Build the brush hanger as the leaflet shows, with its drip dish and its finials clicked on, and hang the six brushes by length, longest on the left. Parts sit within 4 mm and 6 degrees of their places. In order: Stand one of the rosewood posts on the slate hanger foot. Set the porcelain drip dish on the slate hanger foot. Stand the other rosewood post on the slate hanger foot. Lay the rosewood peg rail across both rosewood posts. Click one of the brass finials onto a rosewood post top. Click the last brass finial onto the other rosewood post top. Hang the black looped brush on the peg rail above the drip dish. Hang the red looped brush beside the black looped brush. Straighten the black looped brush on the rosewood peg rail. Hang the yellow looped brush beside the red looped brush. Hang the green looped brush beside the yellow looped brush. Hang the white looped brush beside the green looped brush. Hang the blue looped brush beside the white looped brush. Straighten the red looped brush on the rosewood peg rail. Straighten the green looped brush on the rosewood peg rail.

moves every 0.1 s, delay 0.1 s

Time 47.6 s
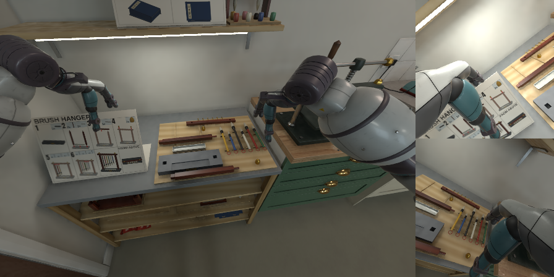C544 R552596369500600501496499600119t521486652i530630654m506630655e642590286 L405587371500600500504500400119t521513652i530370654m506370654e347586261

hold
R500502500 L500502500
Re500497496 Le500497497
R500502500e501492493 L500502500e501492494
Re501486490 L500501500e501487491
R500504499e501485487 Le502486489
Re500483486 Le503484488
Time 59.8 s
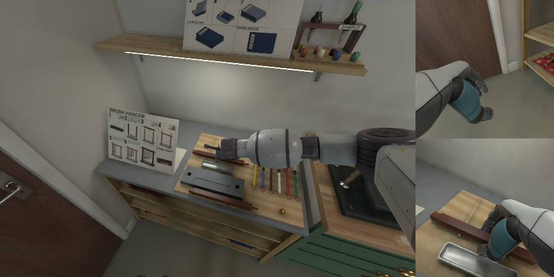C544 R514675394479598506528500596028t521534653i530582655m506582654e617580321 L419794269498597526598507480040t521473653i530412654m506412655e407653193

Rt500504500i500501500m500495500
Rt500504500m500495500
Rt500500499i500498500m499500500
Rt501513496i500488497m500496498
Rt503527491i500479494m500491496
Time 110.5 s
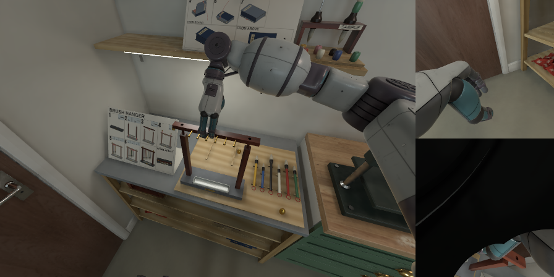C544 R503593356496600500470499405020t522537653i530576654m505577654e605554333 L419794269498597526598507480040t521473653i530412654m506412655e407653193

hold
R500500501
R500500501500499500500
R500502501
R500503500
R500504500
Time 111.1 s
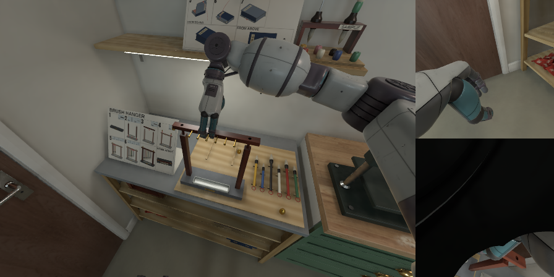C544 R503593357496600500471499404020t522537653i530576654m505577654e605555333 L419794269498597526598507480040t521473653i530412654m506412655e407653193

R500503500
R500502500
hold
hold
R501506499
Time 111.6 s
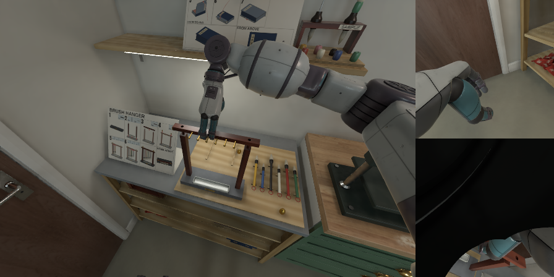C544 R503595357496600500471499404020t522537653i530576654m505577654e605555333 L419794269498597526598507480040t521473653i530412654m506412655e407653193

R501511499501500501500
R501515499
R501512499e502503499
R501508499
R500503500
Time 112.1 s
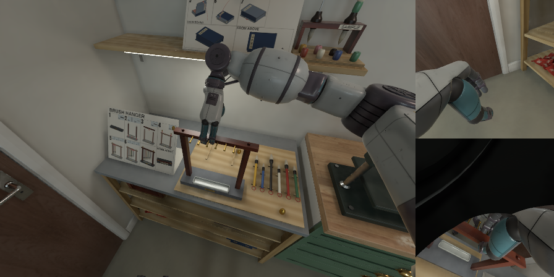C544 R503600356495600501471499404020t521537653i530576654m505577654e606557332 L419794269498597526598507480040t521473653i530412654m506412655e407653193

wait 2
Rt503527491i499482494m501490496
Rt501510498i500494498m500497499
Rt500499500i500501500m500501500
hold
Ri500501500m500501500
Rt500500499m500501500
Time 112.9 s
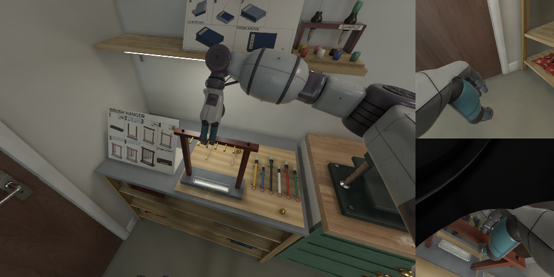C544 R503601356495600501471500404024t521534653i530579655m505579655e606558332 L419794269498597526598507480040t521473653i530412654m506412655e407653193

Rt500498500i500503500m500503500
Rt500494500i500507500m500507500
Ri500507500
Rt500497500m501504500
R500498500i500501500
R500487500500501500500t500501501
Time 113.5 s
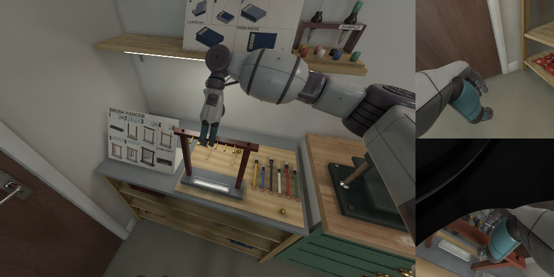C544 R503601356495600501471499404037t521529653i530586655m505586655e606558332 L419794269498597526598507480040t521473653i530412654m506412655e407653193

R501476498500503500500t500502501i500499500m500499500
R509472488500512500500t500503500i500498500
R517477476500521500500t500501500i500499500e540489478
R527488466500526500500e555492467
R533498461500527500500e560497459
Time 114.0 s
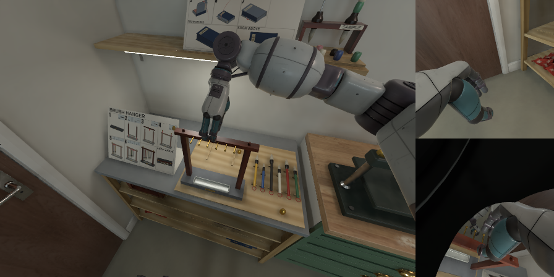C544 R508590350496600503452500412033t521531653i530584655m506585654e620552325 L419794269498597526598507480040t521473653i530412654m506412655e408653193

R535511461499528500500e561503452
R534517464499528500500
R532525469498527499500
R532532474498527499500
R532536479498527499500
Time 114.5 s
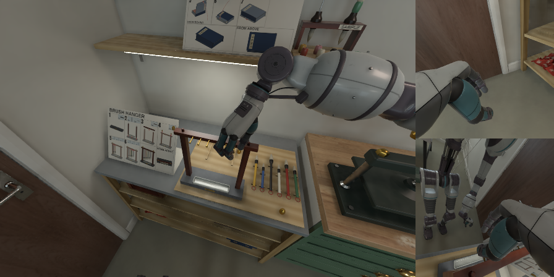C544 R525598333500600503416501446033t521531653i530584655m506585654e647554300 L419794269498597526598507480040t521473653i530412654m506412655e407653193

R531539484498528499500
R530542488498527498500e530502450
R530544492499527498500e526500452
R531544495500526498500
R531546496500526498500
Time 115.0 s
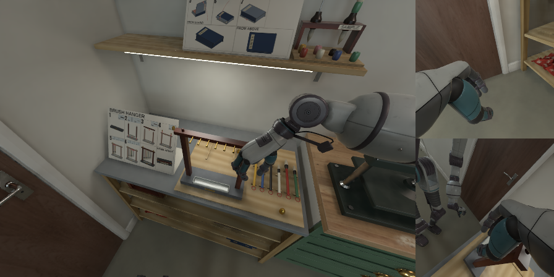C544 R542621326504600499400504496033t521531653i530584655m506585654e663556275 L419794269498597526598507480040t521473653i530412654m506412655e407653193

R532544497501526499500
R534543498501526499500
R536542498501526499500
R537541497502526500500
R539538495502526500500
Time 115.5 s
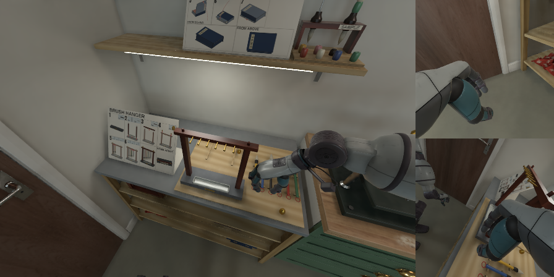C544 R558641325505600497408506538033t521531653i530584655m506585654e670556254 L419794269498597526598507480040t521473653i530412654m506412655e407653193

R540536493502525501500
R539533492503523501500
R537530491503522501500
R532527491503520501500
R526525492502517501500
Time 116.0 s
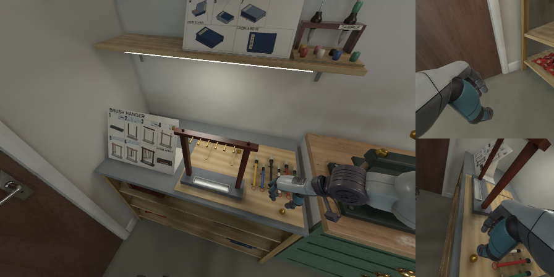C544 R577658322501600499431502573033t521531653i530584655m506585654e673551239 L419794269498597526598507480040t521473653i530412654m506412655e407653193

R516526494501512501500
R508525498501508500500
R502516500
R501506500
hold
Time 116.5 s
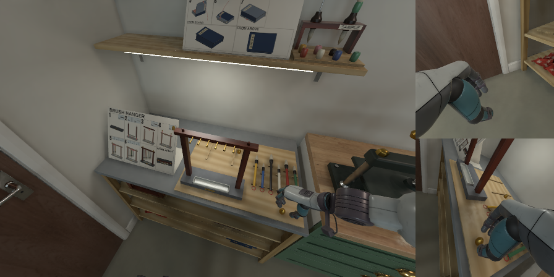C544 R583669320500600500444500583033t521531653i530584655m506585654e673552238 L419794269498597526598507480040t521473653i530412654m506412655e407653193

R500500499500501500500
hold
R500500501500500500500
hold
hold
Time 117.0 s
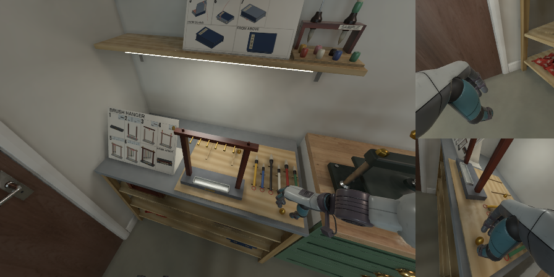C544 R583669320500600500444500583033t521531653i530584655m506585654e673552239 L419794269498597526598507480040t521473653i530412654m506412655e407653193

R498507501
R496514502
R497516502
R499514501
R500512500
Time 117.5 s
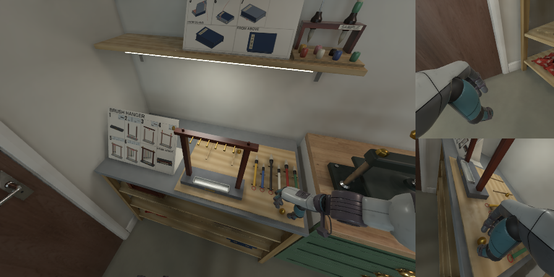C544 R582674321500600500444500583033t521531653i530584655m506585654e672556242 L419794269498597526598507480040t521473653i530412654m506412655e407653193

R499511499
R500507500
hold
hold
Rt500502500i500498500m500498500
Rt500505500i500495500m500495500
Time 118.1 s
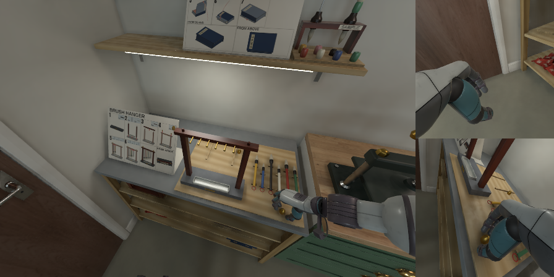C544 R581677321500600500444500583033t521531653i530584655m506585654e672557243 L419794269498597526598507480040t521473653i530412654m506412655e408653193

hold
Rt500505500i500494500m500495500
Rt500505500i500494500m500495500
Rt500505500i500493500m500495500
Rt500505500i500492499m500495500
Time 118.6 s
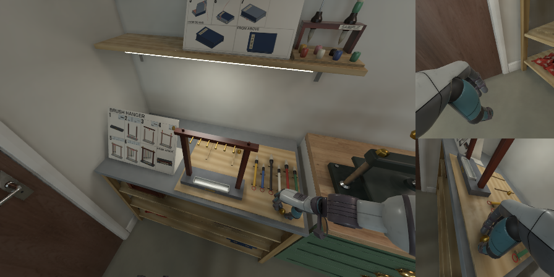C544 R581677321499600500444499583020t521538654i530580656m506577655e672557243 L419794269498597526598507480040t521473653i530412654m506412655e408653193

Rt500499500i500491499m500498500
Ri500491499m500500499
Rt500504499i500496499m500498499
Rt500510498i500496498m500497499
Rt501514496i499495497m500496499
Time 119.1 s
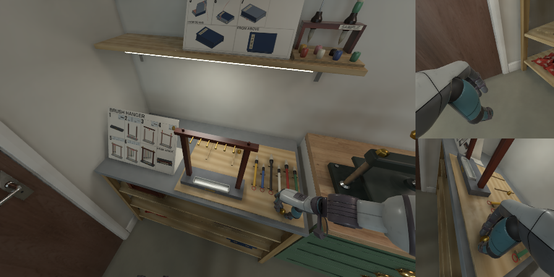C544 R581677321499600500444499583016t521539654i530574655m506575654e672557243 L419794269498597526598507480040t521473653i530412654m506412655e408653193

Rt501512497i499494498
hold
Ri500493498m501496498
hold
hold
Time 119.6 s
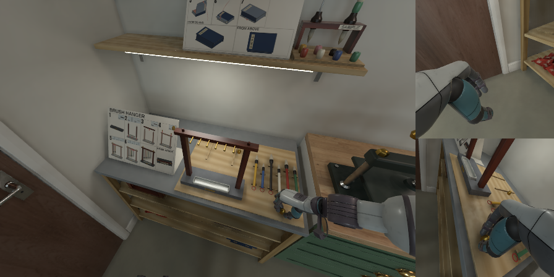C544 R581677321499600500444500583014t522541653i530574655m506576654e672557243 L419794269498597526598507480040t521473653i530412654m506412655e408653193

R500488500
R500473501
R496459509
R491455518501499501500t500509498i499495499
R485456531t501510497i499494498
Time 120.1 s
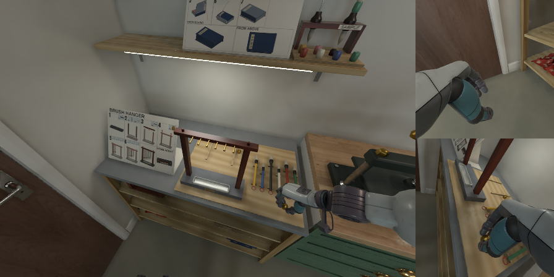C544 R580663325499600501444499583014t522540653i530574655m506576654e673552240 L419794270498597526598507480040t521473653i530412654m506412655e407653194

R481461541501499501500m500495499
R475465546e494510533
R473468547501500501500e492509539
R471469547501500501500
R468471545501500501500
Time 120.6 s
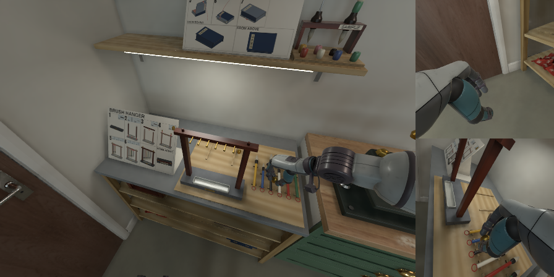C544 R567645346497600502443497582014t522540653i530574655m506575655e669556256 L419794269498597526598507480040t521473653i530412654m506412655e407653193

R465470543
R463471540501500501500
R460470537e479505548
R457468534e477502549
R455467529e475500548
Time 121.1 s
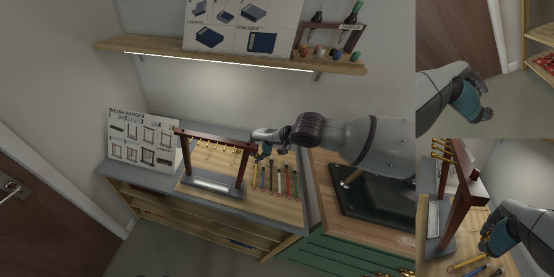C544 R547629366496600502443496582014t522540653i530574655m506575655e659560280 L419794269498597526598507480040t521473653i530412654m506412655e407653193

R453467524e473500546
R451465519501501499500e470498545
R450464514e468495545
R449465509e467493543
R449466505500500499500e465491542
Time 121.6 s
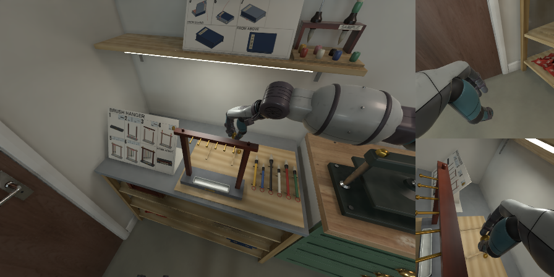C544 R522611375497600502444496583014t522540653i530574655m506575655e644558304 L419794268498597525598507480040t521473653i530412654m506412655e407653193

R448464501e463488540
R447465497499501499500e461487538
R447467493e459486536
R448466490500500499500e458484534
R450471487e458485530
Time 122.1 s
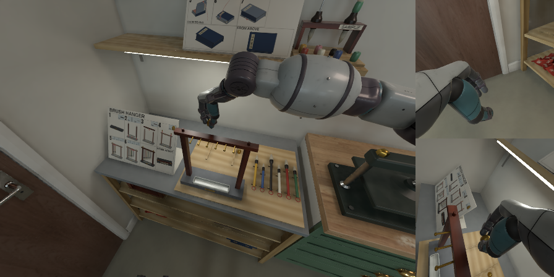C544 R495593373499600502445498583014t522540653i530574655m506575655e623551323 L419794269498597526598507480040t521473653i530412654m506412655e407653193

R453475485499500499500e459486527
R458481484t500510497i500495498m500495497e462487522
R464492485e468493518
R476506489
R488517494
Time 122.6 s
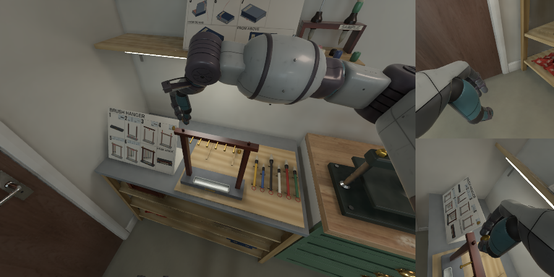C544 R475587365500600501445499583013t522541653i530574654m505575654e605547333 L419794269498597526598507480040t521473653i530412654m506412655e408653193

R497515498
hold
hold
hold
R500502498
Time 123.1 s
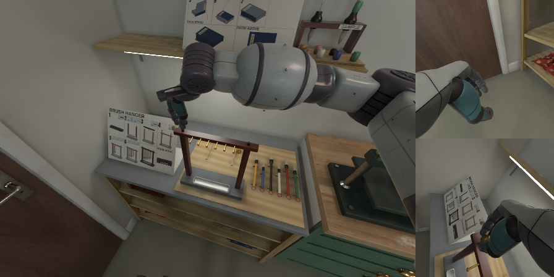C544 R474591365499600501445499583013t522541653i530573654m505575654e604549334 L419794269498597526598507480040t521473653i530412654m506412655e407653193

R501504498
R501504497
R501504497
R500504498
R500506499
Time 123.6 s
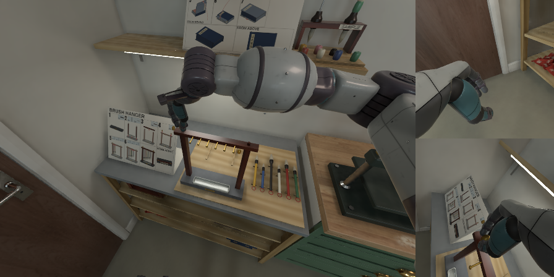C544 R475593363499600501444499583013t522541653i530573654m505575654e605551333 L419794269498597526598507480040t521473653i530412654m506412655e407653193

R500506500
R500507500t499509498m501494498
hold
R500502500
hold
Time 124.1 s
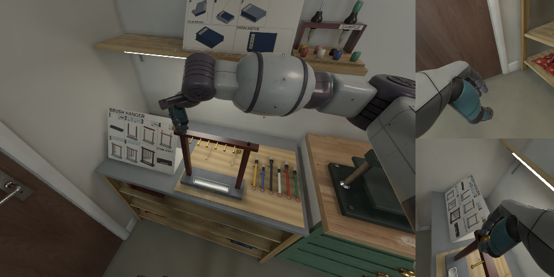C544 R475595363499600501444499583014t521540653i530573654m506575654e605552333 L419794269498597526598507480040t521473653i530412654m506412655e407653193

hold
Rt500507498i500497499m500496498
R501498500t500503500i500499500m500498500
R502497500t500499500i500501500m500501500
hold
R501499499t500499500i500501500
Rt500506499i499498500m501498500
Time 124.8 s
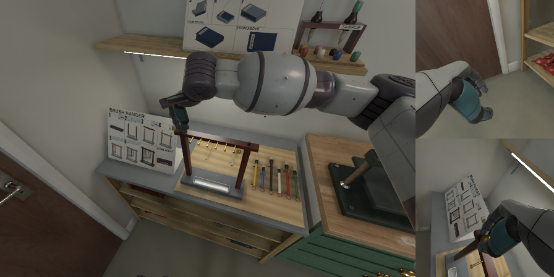C544 R475595363499600501445499583017t522539654i530575654m505577655e606552333 L419794269498597526598507480040t521473653i530412654m506412655e407653193

R500499500t501515496i499493498m501495498
R500500500t501519495i499490497m500494498
R500503500t501519494i500488496m500493497
R500507500t501520493i500488495m500492496
R500509500
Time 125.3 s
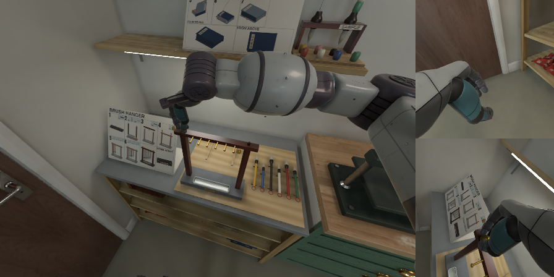C544 R475595363499600501444499583011t522543653i530573654m505576655e606552333 L419794269498597526598507480040t521473653i530412654m506412655e407653193

R500511500t502521492i499487495m501490496
R500510501499500499500t502524491i499486495m501489496
Rt503530488i499482493m501488496
Rt503531487i499481492m501487495
R501509501
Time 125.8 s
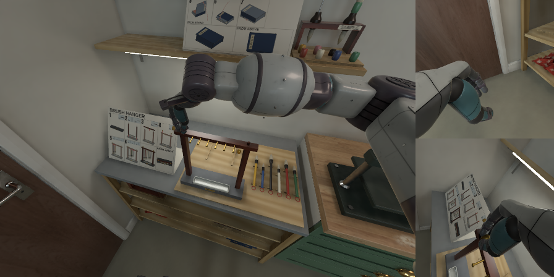C544 R475596364500600500444500583009t522545652i531571653m505577654e605553334 L419794269498597526598507480040t521473653i530412654m506412655e407654194

Rt504529488e502501499
Rt504527489i498484493m502487495
R501505501t503521492i498488495m502489496
R500501501t502516495i498492497m502491497
R500500501t501507498i499496499m500496499
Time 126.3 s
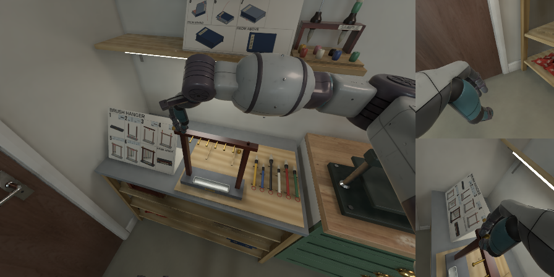C544 R475596364500600500444500583008t521546652i531570653m505579655e605552334 L419794269498597526598507480040t521473653i530412654m506412655e407653194

R500501501t501500500i501500500m499500500
Rt501500500
Ri500500499m500500499
Rt500500499i500501500m501500500
Rt500499500i500502500m501501500
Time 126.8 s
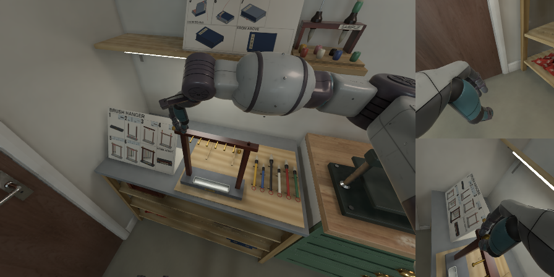C544 R475596364500600500444500583012t522544652i532572653m504580655e605552333 L419794269498597526598507480040t521473653i530412654m506412655e407653193

Ri500502500m501501500
Rt500495501i497503501m502498499
Rt500496501i497504501
Rt500501500i498500500m501497499
Rt500506499i500497499m500497499
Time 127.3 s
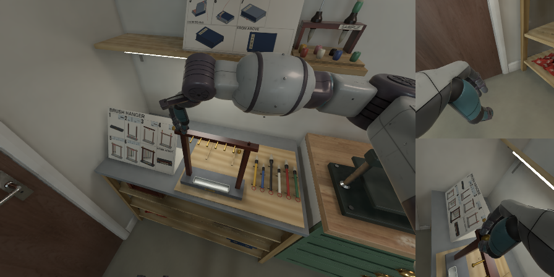C544 R475596364500600500444500583018t522540653i530576654m506580655e605552333 L419794269498597526598507480040t521473653i530412654m506412655e407653193

Rt500505499i500498499
R500498500
R500495500t500504499i500498500m500497499
R500495500t500505499i500497500
hold
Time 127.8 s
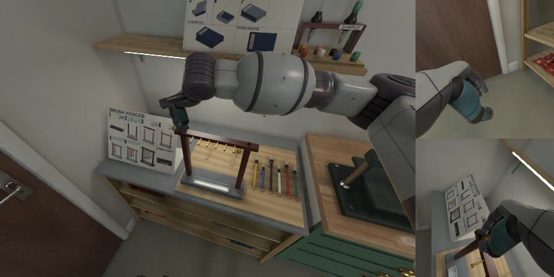C544 R475594364500600500444500583015t522542653i530575654m506579654e605551333 L419794269498597526598507480040t521473653i530412654m506412655e407653193

R500499500t500506499i500497499m500496499
Rt500507498i500496499
hold
R500498500t500508498m501495499
R500495501
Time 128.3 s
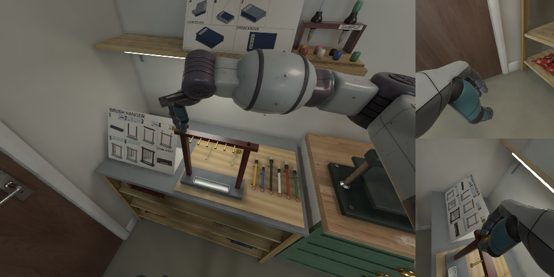C544 R475594364500600500444500583013t522543653i530573654m505579655e605551333 L419794269498597526598507480040t521473653i530412654m506412655e407653193

R500492501i499496499
R500492500m500495498
Rt500509498
R500498500t500510497i500495498
R500500500m500495498
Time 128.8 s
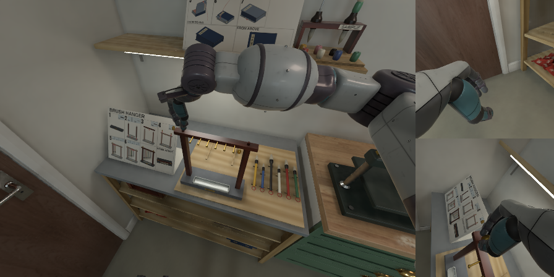C544 R475591364500600500444500583013t522543653i529573654m506578655e605550333 L419794269498597526598507480040t521473653i530412654m506412655e407653193

hold
Ri500496499
R499501498
R498502496
R498504497
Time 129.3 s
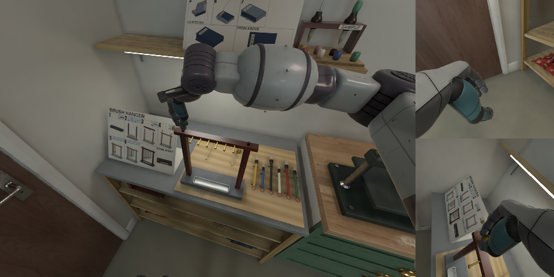C544 R475591363500600500444500583012t522543653i530573654m505579655e605550334 L419794269498597526598507480040t521473653i530412654m506412655e407653193

R499506499
R500507500
R500507500
R500505500
hold
